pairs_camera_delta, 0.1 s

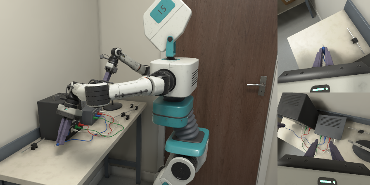R -239 -31 1463, -34 94 -6, 4 8 100, 50. L -367 230 1022, -26 96 -11, -81 -16 56, 10. Base. Camera 561, 1 -97 -25

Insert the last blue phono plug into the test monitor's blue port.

R: position x=+0 y=+0 z=+0 rotation rx=+0.0 ry=+0.0 rz=-0.1 | L: position x=+12 y=-53 z=+12 rotation rx=-0.2 ry=+13.7 rz=+3.2 grip=-10 | base forward=+0 left=+0 turn_left=+0.0
